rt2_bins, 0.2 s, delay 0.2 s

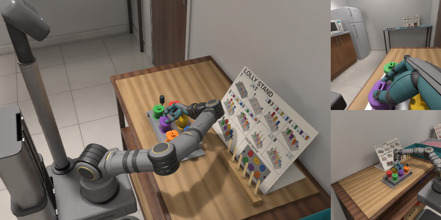R 383 153 112, -80 5 -60, 4 100 4, 11, tips 14 23 104, 13 56 105, 5 37 55. Base. Camera 49 -765 1046, 25 70 -67, 94 -34 0

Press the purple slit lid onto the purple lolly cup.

0 127 129 126 128 128 128 255 127 129 128 128 126 127 128 128 128 128 128 128
